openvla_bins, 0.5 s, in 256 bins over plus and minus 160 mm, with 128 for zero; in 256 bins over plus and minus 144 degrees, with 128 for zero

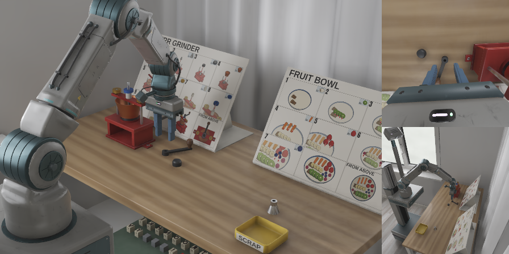R -77 21 1860, 0 91 42, -76 -27 59, 42. Camera 858, 1 -91 -41

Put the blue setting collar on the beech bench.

106 30 106 128 121 125 96
